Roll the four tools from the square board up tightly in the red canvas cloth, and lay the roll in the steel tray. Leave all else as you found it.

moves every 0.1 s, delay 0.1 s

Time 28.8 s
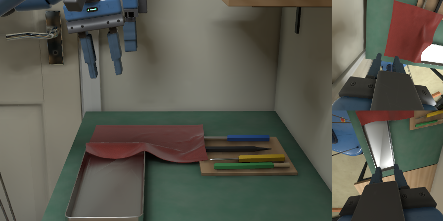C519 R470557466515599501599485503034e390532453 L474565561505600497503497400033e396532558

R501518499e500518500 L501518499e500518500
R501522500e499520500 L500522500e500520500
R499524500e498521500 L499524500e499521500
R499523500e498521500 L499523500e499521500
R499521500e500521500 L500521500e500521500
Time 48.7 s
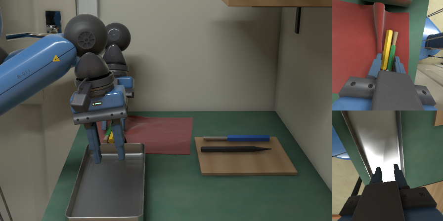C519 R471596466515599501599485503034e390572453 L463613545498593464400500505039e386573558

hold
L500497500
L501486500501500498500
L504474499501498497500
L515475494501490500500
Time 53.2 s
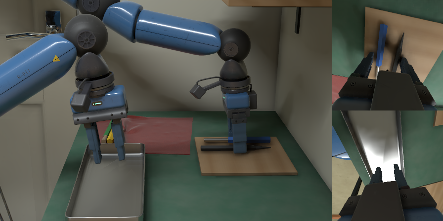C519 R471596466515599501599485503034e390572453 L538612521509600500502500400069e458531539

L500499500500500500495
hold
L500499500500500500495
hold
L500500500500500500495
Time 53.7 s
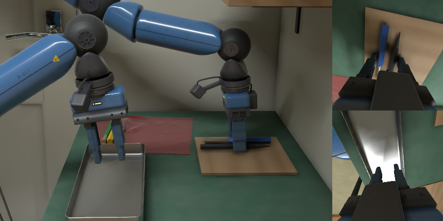C519 R471596466515599501599485503034e390572453 L538612521509600500502500400059e458531539

hold
L500500500500500500495
hold
L499499500500500500495
hold
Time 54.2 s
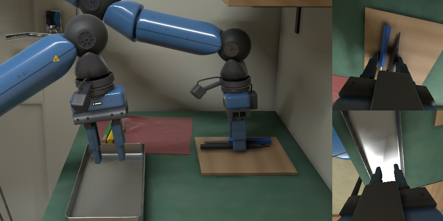C519 R471596466515599501599485503034e390572453 L538612521509600500502500400044e458531539

L500500500500500500495
hold
L500499500500500500495
hold
L500500500500500500495
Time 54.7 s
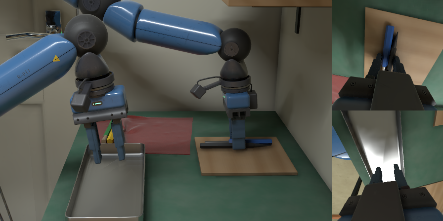C519 R471596466515599501599485503034e390572453 L538612521509600500502500400034e458531539

hold
L500500500500500500495
hold
L500500500500500500495
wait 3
L499500501500500500504
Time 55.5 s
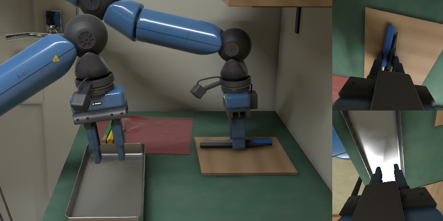C519 R471596466515599501599485503034e390572453 L538612521508600500502500400029e458530539

hold
L500500500
hold
hold
hold
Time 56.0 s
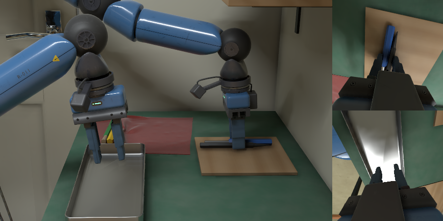C519 R471596466515599501599485503034e390572453 L538612521508600500502500400029e458531539

hold
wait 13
L500485500
L498472501500502500500
L488473505500510500500
L477480510500518500500
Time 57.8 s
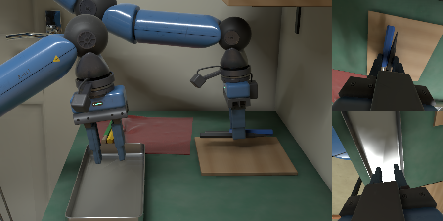C519 R471597466515599501599485503034e390572453 L537604521509600500499500400029e456535540

L469488514500524500500
L465495515500528500500
L463500516500530500500
L462500516500531501500
L462500516501531501500
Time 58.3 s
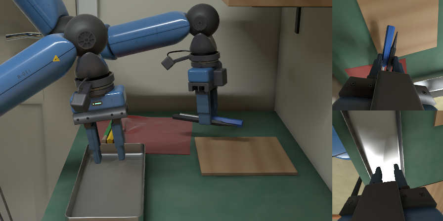C519 R471596466515599501599485503034e390572453 L519600529508600495451500413029e438553546

L462500516501531500500
L462500517500531500500
L462500517500531501500
L462500516500531499500
L462500516500531497500
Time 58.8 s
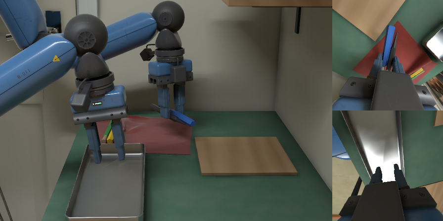C519 R471596466515599501599485503034e390572453 L498600537505600492411501455029e421564552

L462502516501530496500
L464505515501528496500
L472513511501521500500
L483522507501513506500
L492527504501506506500
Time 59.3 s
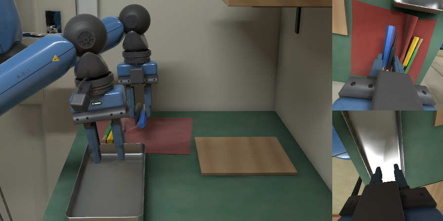C519 R470596466515599501599485503034e390572453 L480604544504599491400504502029e402571556

L496527501
L498518500
L499506500
hold
hold
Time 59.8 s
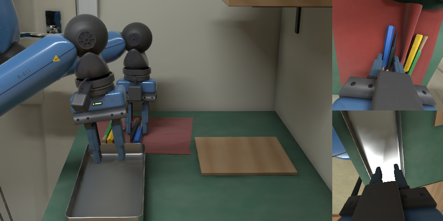C519 R471596466515599501599485503034e390572453 L478613545500600491400500505029e400571556

hold
hold
hold
hold
hold
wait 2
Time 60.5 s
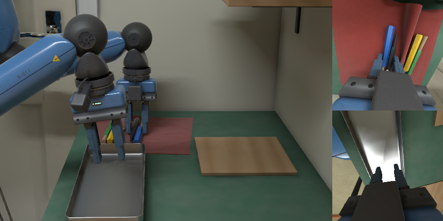C519 R471596466515599501599485503034e390572453 L478613545500600491400500505029e400571556

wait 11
R500500500500500500496 L500500500500500500510
L500500500500500500508
hold
hold
hold
hold
R499500501 L500498500
R496500512 L500488500
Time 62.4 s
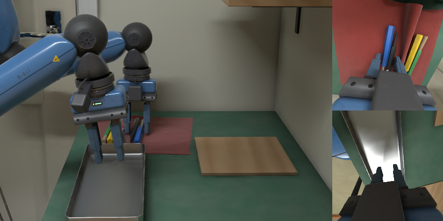C519 R471597466515599501599485503030e390572453 L478613545500600491400500505037e400571556

R492501525500499500500 L498477501
R488502537500497501500 L486478507501498497500
R486502546501497501500 L473486516503496495495
R484502550501498501500 L463494522504495496500
R484502550501498502500 L458499524504494498500
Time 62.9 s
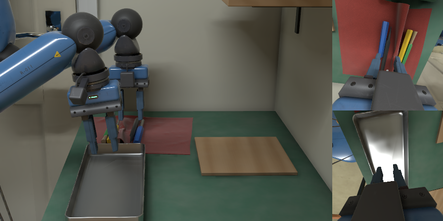C519 R465598484514599501599486506030e389572456 L470605549505600494400505501037e389573557

R484503549502497502500 L457502525505494501500
R485503549502497502500 L460503524505494502496
R487505545501498503500 L467503519504495502500
R488507541500498504500 L475502514503496502500
R488509537499499506500 L486501508
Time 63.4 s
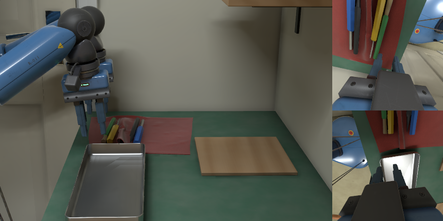C519 R457599508510599503599490510030e391571462 L450605560505600502401505491029e372572557

R489511533498499506500 L495500503501499501500
R491511528499500505500
R492510523500500504500
R495506514
R498502505500500501500
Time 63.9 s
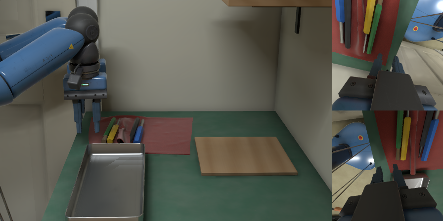C519 R451605525501600500599499511030e396568470 L447606563503600504401504489029e369572557

hold
hold
hold
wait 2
R501500499 L500500500
hold
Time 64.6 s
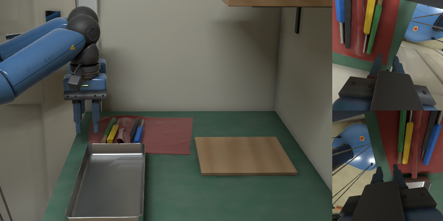C519 R450606526500600500599500511030e396568471 L447606562503600504401503489029e369572557

hold
hold
R501509501500500498500 L500509500
R503518501500500496500 L500519500
R502521500 L500521500
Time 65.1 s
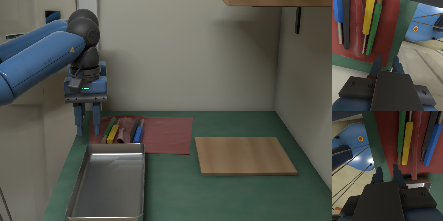C519 R451609526502600500599498511030e396568471 L447609562503600504401503489029e369572557

R500518499 L500518500
R500511500 L500511500
hold
hold
R500502500500500500470 L500502500500500500471
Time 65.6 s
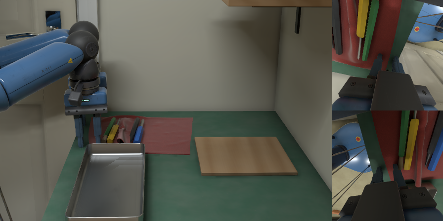C519 R451614526503600500599497511030e395568470 L447614562503600504401504489029e367571556

hold
hold
hold
hold
L498502500
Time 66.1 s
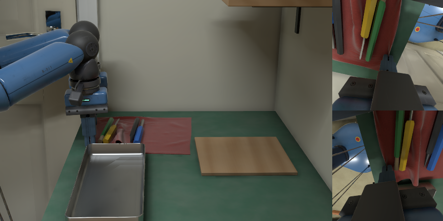C519 R452614526504600500599496511002e394569470 L447614562504600504401504489002e367571556

hold
hold
R491500499501501501500 L493499499500501501500
R483498499502502501500 L487497499500502501500
R478497498502503500500 L484497499500503500500
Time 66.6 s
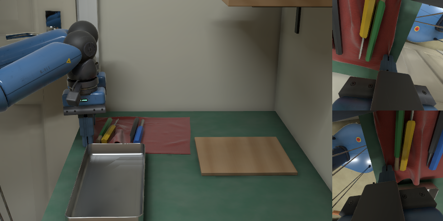C519 R449614526503600501599497510002e394569469 L446614562503600504401504490002e366571557

R477498498502504500500 L483498499500504500500
R477499498503504501500 L483498499500504500500
R480499498503504501500 L485499499500504500500
R489500499 L492500499
R496500499
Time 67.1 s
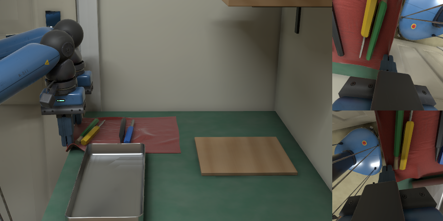C519 R438613525503600506600497503002e386571462 L437613561504600503400504497002e357569556

L500500500
hold
R500500500
hold
hold
R504491500499500502500 L506492500500501502500
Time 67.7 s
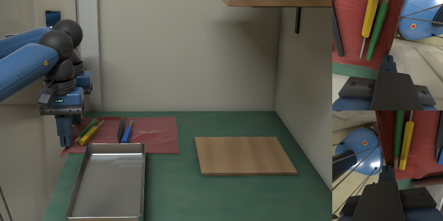C519 R438613525503600506600497503002e385571462 L437613561504600503400504497002e356569556

R509483500499500503500 L512485500500501503500
R517482500498500502500 L519484501
R524485500498500501500 L524485501500500499500
R529489500498500501500 L529488500500500497500
R532493500497500500500 L532492500500500496500
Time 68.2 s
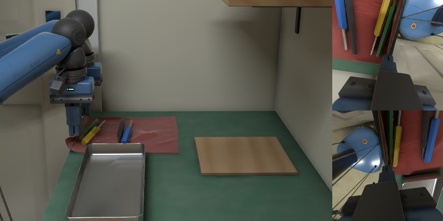C519 R445606525500600503600500503002e392570467 L445607562502600503400502498002e367571557

R534495500 L533494500500500497500
R534497500 L533496500500500498500
R531500500 L530500500
R527504500499500500500 L526504500500500500500
R524506500 L523506500500500502500
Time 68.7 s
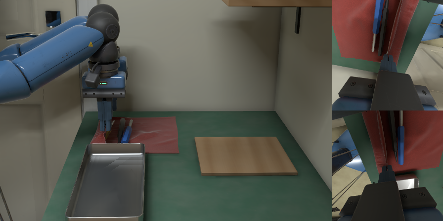C519 R463604526500600501600500503002e404565475 L462604562506600503400506498002e384573557

R522508500 L522507500500500504500
R521509500 L521508500500500504500
R519508501 L519508500
R512504500 L511505500500500501500
L503501500
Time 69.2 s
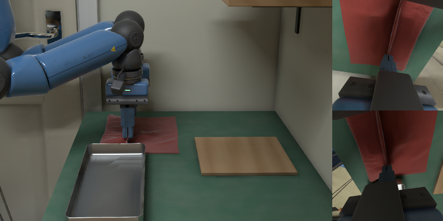C519 R475609526499600500600501503002e412560478 L474609562500600503400500497002e397572558

hold
hold
R499500500
hold
R500501500
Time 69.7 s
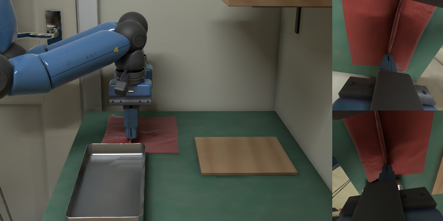C519 R476609526500600500600500503002e413560478 L475609562500600503400500497002e398572558

hold
R499500500
hold
hold
hold
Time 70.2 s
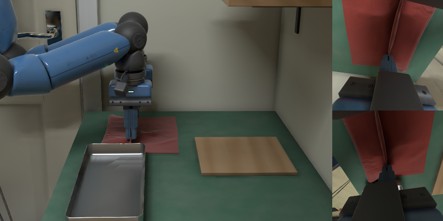C519 R476609526500600500600500503002e413560478 L475609562500600503400500497002e398572558

R500500500500501500528 L500500500500500500528
hold
hold
hold
hold
hold
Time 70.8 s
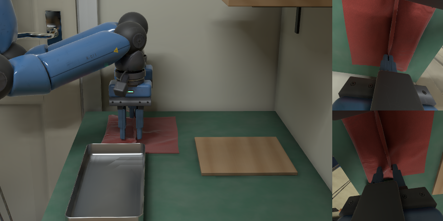C519 R476609526500600500600500502030e413560478 L475609562500600503400500497002e398572558

hold
hold
hold
hold
R506500500 L506499500
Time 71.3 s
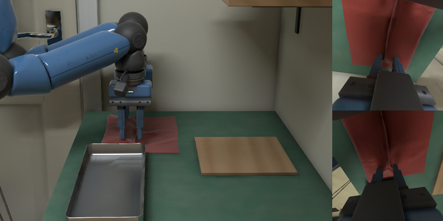C519 R476609526500600500600500502030e413560478 L475609562500600503400500497030e398572558

R516500501 L516499501500501500500
R524499501 L524499501
R529498501 L529499501
R533496500 L533497500
R536494500 L537494500
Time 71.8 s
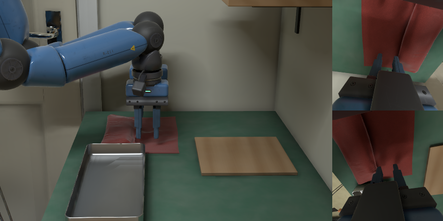C519 R487609527499600500600501502030e420555481 L487609563500600503400500498030e407570558

R535494500500501499500 L536493500
R529495500 L530495499
R519496499 L519497499
L507498500
hold
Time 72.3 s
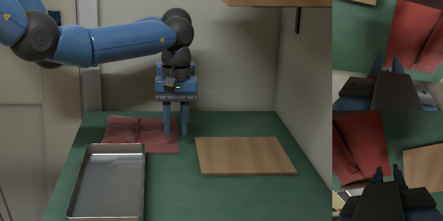C519 R502607527500600500600500501030e434542485 L502606563499600503400500498030e424563559

L499499500
hold
hold
R501509501500499502500 L501509500500500502500
R501518501500499504500 L501518501500500503500
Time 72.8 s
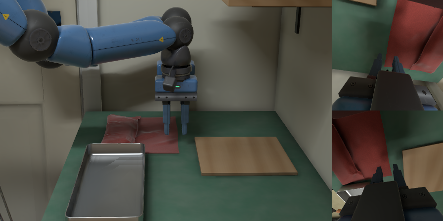C519 R502607527500600500600500502030e434542485 L502607563500600503400500498030e424563559

R500520501 L501520501500500502500
R500517500 L500517500
R500509500 L499509500
hold
L500501500
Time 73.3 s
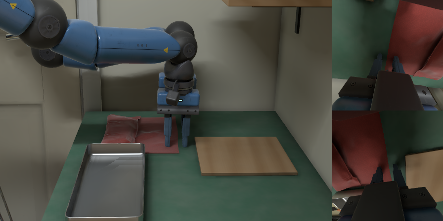C519 R502614527497600500600503502030e438536487 L502614563497600503400497498030e425563559

R499503500500500501470 L501501500500500501470
hold
hold
hold
hold
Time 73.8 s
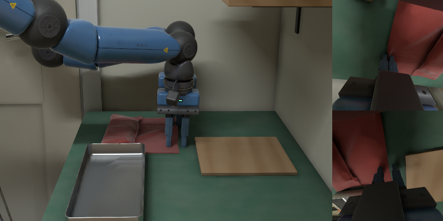C519 R502614527496600500600504502018e438536487 L502614563496600503400496498002e425563559

R502503499
hold
hold
hold
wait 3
R497492499500500498500 L494491500500500499500
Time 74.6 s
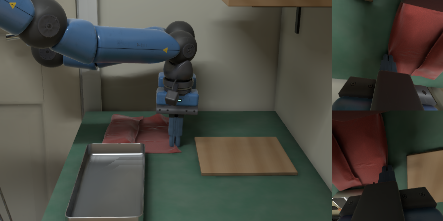C519 R501614527496600500600504503002e438536488 L502614563496600503400496498002e425563559

R490482499500500497500 L487480500500500498500
R480477500500500497500 L479475500500500497500
R472476500 L472477500501500497500
R465482499 L465484500501500497500
R461489499 L461490500500500495500
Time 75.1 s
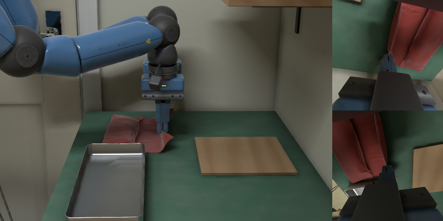C519 R492605527500600500600500503002e427549483 L492604563501600504400501498002e416567558

R459493499 L460494501500500495500
R459495500500500500500 L460495501500500495500
R461497500 L462497500
R463500499 L464500500500499499500
R466504499 L466504500500499501500
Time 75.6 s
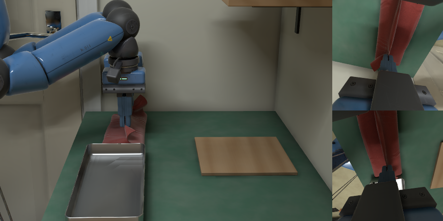C519 R471602526501600501600499503002e411561478 L470601563510599504400510498002e392572558

R468507500 L468508500500500502500
R471509500 L471509500500500504500
R474510500 L473510500500500505500
R480513500 L480514500500500505500
R487517499 L487517500500500505500
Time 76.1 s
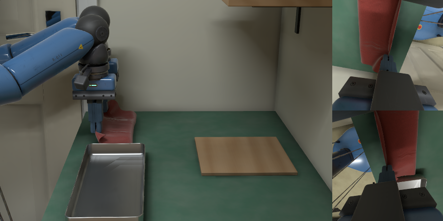C519 R454607526500600500600500503002e398567472 L453607562503600504400503497002e375572557

R495518500 L494518500
R500517500 L500517500
R501510500 L501510500
hold
hold
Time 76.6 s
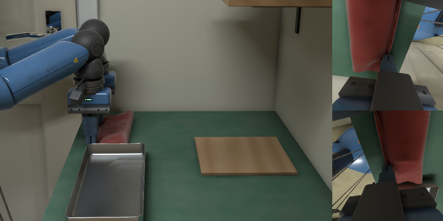C519 R452614526500600500600500503002e396568470 L451613562500600503400500497002e374572557

hold
R500500500500500500522 L501501501500500500522
hold
L500501500
hold
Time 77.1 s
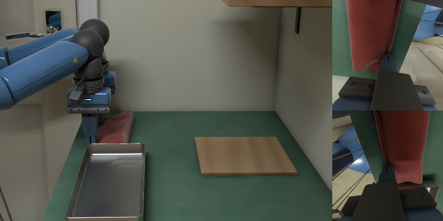C519 R452614526500600501600500503002e396568470 L451613562500600503400500497002e374572557

hold
hold
R500499500 L500498500
R500491500 L500489500
R501483499 L502480501501500499500
